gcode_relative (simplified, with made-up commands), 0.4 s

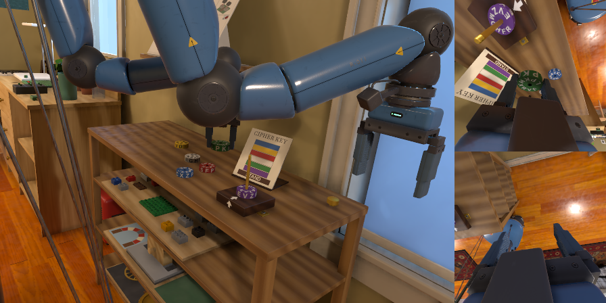R 452 -451 207, 0 0 -100, 0 -100 0, 94. L 458 1 141, 23 25 -94, -74 67 0, 50. Base. Camera -98 -678 399, 62 72 -31, 77 -63 8

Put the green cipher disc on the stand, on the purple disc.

T2 G91 G1 X7.6 Y-73.2 Z23.6 A0.2 B-0.1 C3.6 S40.6
